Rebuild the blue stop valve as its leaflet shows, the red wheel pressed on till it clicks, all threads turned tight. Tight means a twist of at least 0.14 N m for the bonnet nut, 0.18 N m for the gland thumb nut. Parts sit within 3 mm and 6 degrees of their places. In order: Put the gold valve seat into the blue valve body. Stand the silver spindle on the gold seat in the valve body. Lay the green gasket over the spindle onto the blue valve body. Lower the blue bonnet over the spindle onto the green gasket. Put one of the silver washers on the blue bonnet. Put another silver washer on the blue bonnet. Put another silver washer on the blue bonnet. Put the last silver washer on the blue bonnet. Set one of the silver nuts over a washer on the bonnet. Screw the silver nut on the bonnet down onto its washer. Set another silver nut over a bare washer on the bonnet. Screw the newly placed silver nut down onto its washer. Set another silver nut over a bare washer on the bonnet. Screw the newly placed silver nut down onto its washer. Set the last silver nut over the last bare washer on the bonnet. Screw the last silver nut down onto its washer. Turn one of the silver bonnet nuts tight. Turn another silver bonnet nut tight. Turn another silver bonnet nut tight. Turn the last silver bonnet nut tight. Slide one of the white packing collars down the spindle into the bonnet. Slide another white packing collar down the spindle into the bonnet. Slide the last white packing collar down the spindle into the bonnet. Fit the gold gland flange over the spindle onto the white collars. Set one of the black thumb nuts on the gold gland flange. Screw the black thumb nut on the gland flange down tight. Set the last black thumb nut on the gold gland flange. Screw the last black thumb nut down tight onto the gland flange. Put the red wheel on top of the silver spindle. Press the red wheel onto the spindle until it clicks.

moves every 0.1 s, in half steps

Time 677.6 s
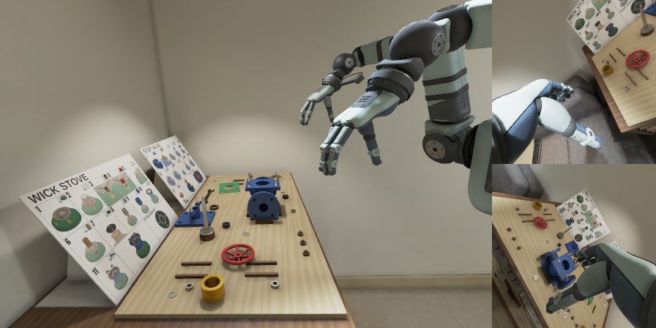C514 R559516460500600500403500477081t513490603i518589604m503590605r489590602e624465422 L541524351500600500597500523081t513510603i518411604m503411605r489410602e628475329

R503498499 L503498499
hold
R498502499503498499500
R491506501507496498500e493502502
R481512503510494497500e493502506 L503500497
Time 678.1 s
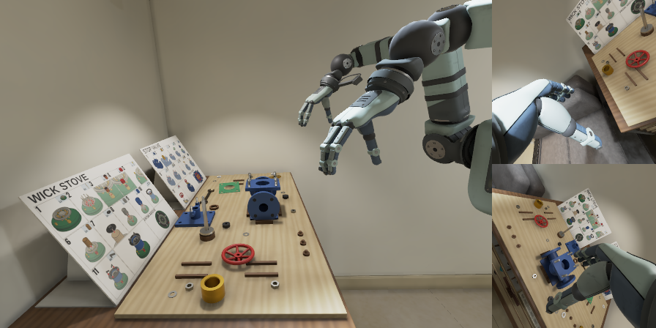C514 R557517461501600504403502475081t513490603i518589604m503590605r489590602e623465422 L540524352500600500597500523081t513510603i518411604m503411605r489410602e628475329

R473516504512492496500e490502509
R464518503517490496500e486504509
R458520503519486497500e483506510
R451522500521484495500e482506512
R445524493523482496500e480506513
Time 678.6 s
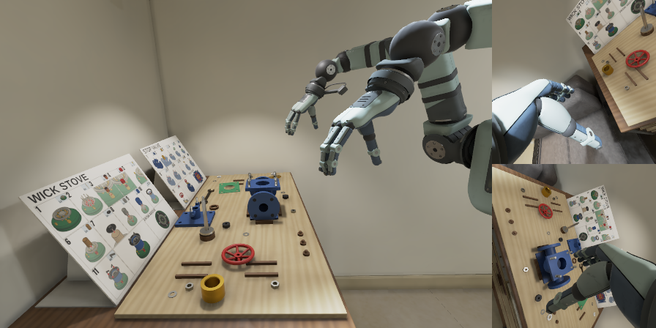C514 R545523462504598520407511464081t513490603i518589604m503590605r489590602e620466425 L541524351500600500597500523081t513510603i518411604m503411605r489410602e628475329

R441520487525480497500e480508513
R436518481525480497500e477510515
R436514472524478499500e476510516
R437508464522478500500e476510516
R440502457519480501500e476512516
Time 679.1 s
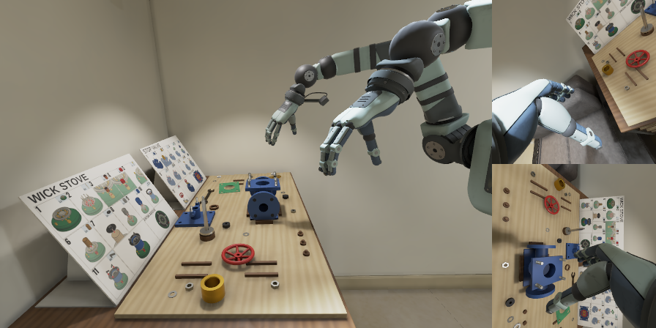C514 R526527456500591541416522450081t513490603i518589604m503590605r489590602e615468429 L540524351500600500597500523081t513510603i518411604m503411605r489410602e628475329

R445496450516480502500e476512516
R454490443512480503500e478512517
R462484438507484503500e478512517
R471476437504486501500e480512518
R482470437497490501500e480512518
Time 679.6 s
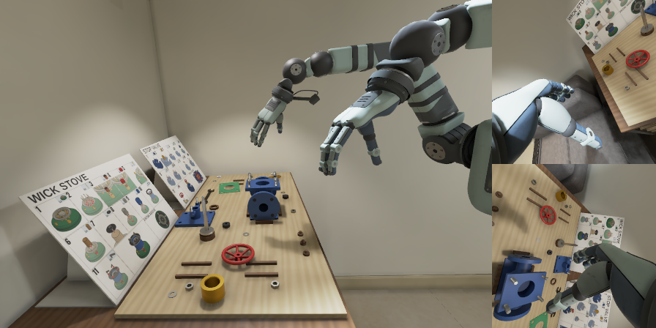C514 R515523440492588547425526439081t513490603i518589604m503590605r489590602e609471434 L541524351500600500597500523081t513510603i518411604m503411605r489410602e628475329

R492466439490494503500e483514517
R499462444486500503500e484514517
R505458448481508503500e484512517
R510456454477514504500e485510516
R515458463473516502500e488510515
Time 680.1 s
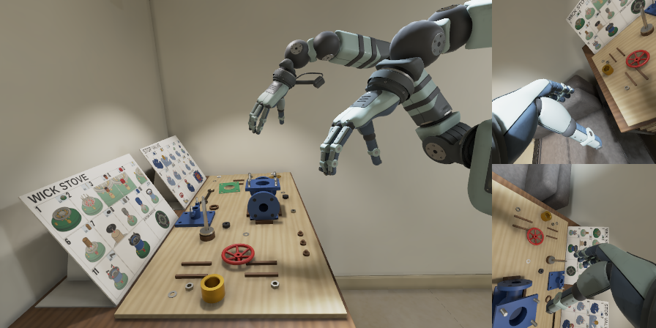C514 R515513426491595531421513440081t513490603i518589604m503590605r489590602e606474439 L541524351500600500597500523081t513510603i518411604m503411605r489410602e628475329

R518460471472518500500e490510513
R520462476473518498500e491508512
R521464480474518496500e492506510
R523470485476516495500e492506510
R522476489480514496500e493508508
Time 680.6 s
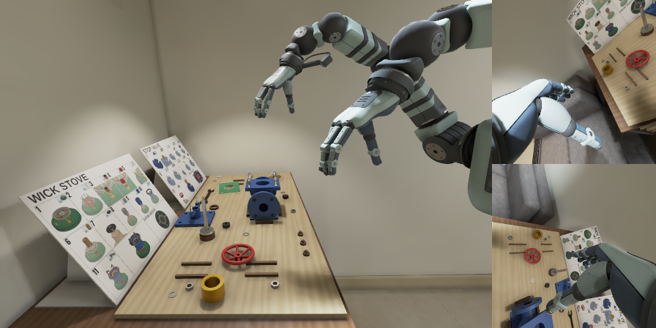C514 R520504420497600508412502452081t513490603i518589604m503590605r489590602e605475444 L541524351500600500597500523081t513510603i518411604m503411605r489410602e628475329

R518482492484512496500e494506504
R515486495489508496500e496504500
R512490496493504497500e496504500
hold
hold
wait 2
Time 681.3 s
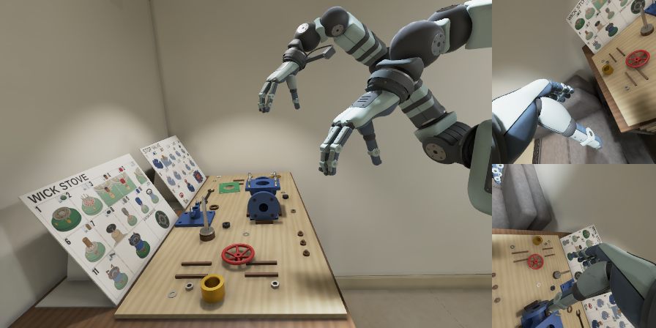C514 R522501419500600500410500456081t513490603i518589604m503590605r489590602e605476445 L541524351500600500597500523081t513510603i518411604m503411605r489410602e628475329

hold
R506498496
hold
R505496498
hold
hold
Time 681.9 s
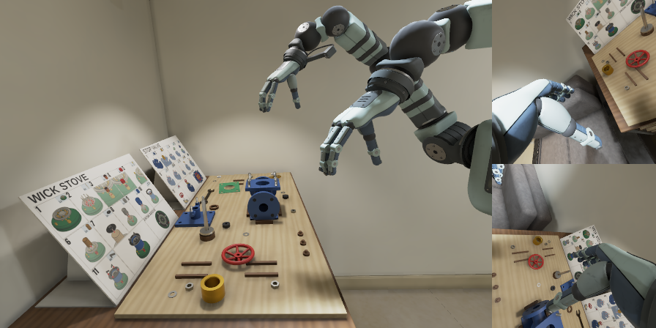C514 R522501419500600500410500456081t513490603i518589604m503590605r489590602e605476445 L541524351500600500597500523081t513510603i518411604m503411605r489410602e628475329

hold
B504497494
B512491482
B521483468
B529476455
